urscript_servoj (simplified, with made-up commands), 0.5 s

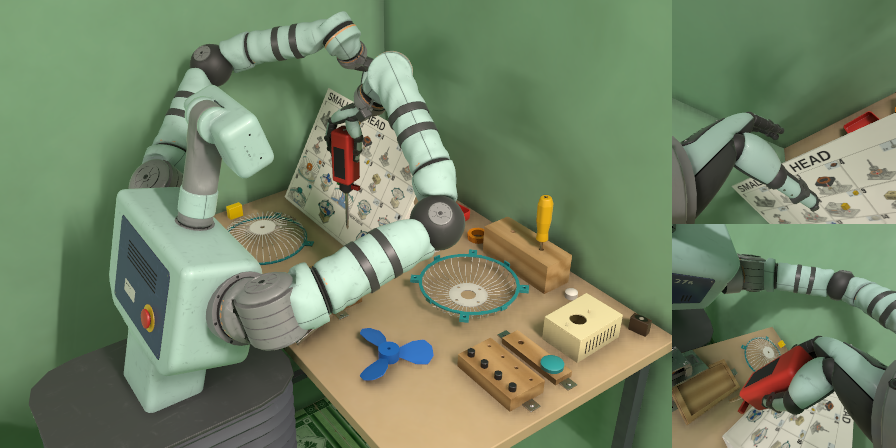R joints 114 38 -40 86 157 -115 18, 432 26 319, -4 -2 -100, -30 95 -1, 36, tips 12 14 105, 20 62 105, 5 63 104. L joints 139 66 -94 83 -124 103 -148, 631 220 313, 0 0 -100, -94 -35 0, 81, tips 13 10 103, 18 -89 104, 3 -90 105. Torso joints 128. Base. Camera -271 -1107 1006, 43 73 -54, 84 -54 -5
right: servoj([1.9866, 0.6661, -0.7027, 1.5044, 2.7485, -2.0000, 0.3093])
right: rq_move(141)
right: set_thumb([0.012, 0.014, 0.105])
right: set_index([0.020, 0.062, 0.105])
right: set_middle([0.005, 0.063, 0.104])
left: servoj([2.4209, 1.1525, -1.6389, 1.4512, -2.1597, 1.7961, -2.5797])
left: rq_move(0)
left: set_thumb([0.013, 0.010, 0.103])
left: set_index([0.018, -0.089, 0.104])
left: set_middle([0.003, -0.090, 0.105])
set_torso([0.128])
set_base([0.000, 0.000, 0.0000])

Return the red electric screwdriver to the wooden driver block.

right: servoj([2.0153, 0.7208, -0.7251, 1.4367, 2.6657, -1.9735, 0.3761])
right: rq_move(190)
right: set_thumb([0.013, 0.046, 0.095])
right: set_index([0.018, 0.046, 0.101])
right: set_middle([0.004, 0.045, 0.098])
left: servoj([2.4200, 1.1521, -1.6389, 1.4509, -2.1596, 1.7954, -2.5794])
